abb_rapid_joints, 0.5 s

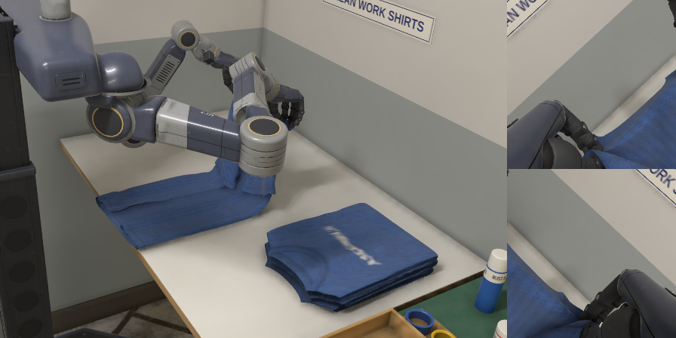R joints 45 88 -82 106 50 -65 54, 565 -121 1053, 24 5 -97, 95 20 25, 0, tips 15 38 124, 21 53 126, 5 51 127, -12 47 122, -28 49 109. L joints -8 42 -5 106 2 -96 3, 560 91 1053, 24 -5 -97, -95 20 -25, 0, tips 16 -38 124, 20 -52 126, 7 -52 126, -13 -47 122, -28 -49 109. Torso joints 578. Base. Camera -320 -1288 1692, 50 73 -47, 84 -53 7
T_ROB_R: MoveAbsJ [45.2,87.7,-82.1,105.5,49.9,-64.5,54.4], vmax, fine, tool0;
T_ROB_R: g_MoveTo 0.0;
T_ROB_R: Set_thumb [15.3,38.0,124.1];
T_ROB_R: Set_index [21.0,52.5,126.3];
T_ROB_R: Set_middle [4.8,51.3,126.8];
T_ROB_R: Set_ring [-12.3,47.1,121.9];
T_ROB_R: Set_little [-28.0,48.6,108.8];
T_ROB_L: MoveAbsJ [-8.3,42.1,-5.0,105.6,1.9,-95.9,2.8], vmax, fine, tool0;
T_ROB_L: g_MoveTo 0.0;
T_ROB_L: Set_thumb [15.8,-38.0,124.0];
T_ROB_L: Set_index [20.5,-52.4,126.0];
T_ROB_L: Set_middle [6.9,-52.0,125.8];
T_ROB_L: Set_ring [-12.8,-47.0,121.6];
T_ROB_L: Set_little [-28.0,-49.0,109.5];
Set_torso [578.4];
Set_base [0.0,0.0,0.0];

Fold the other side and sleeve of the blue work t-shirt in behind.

T_ROB_R: MoveAbsJ [41.6,85.5,-84.5,96.5,50.4,-60.7,50.1], vmax, fine, tool0;
T_ROB_R: Set_thumb [20.6,75.4,103.2];
T_ROB_R: Set_index [18.8,27.6,114.0];
T_ROB_R: Set_middle [4.9,37.8,118.6];
T_ROB_R: Set_ring [-12.5,47.5,121.3];
T_ROB_R: Set_little [-27.9,48.5,108.7];
T_ROB_L: MoveAbsJ [-7.8,42.8,-4.5,96.5,2.8,-90.0,1.8], vmax, fine, tool0;
T_ROB_L: Set_thumb [19.9,-75.1,103.7];
T_ROB_L: Set_index [19.2,-29.5,114.6];
T_ROB_L: Set_middle [5.1,-39.6,118.9];
T_ROB_L: Set_ring [-12.6,-47.4,121.6];
T_ROB_L: Set_little [-27.9,-49.8,109.5];
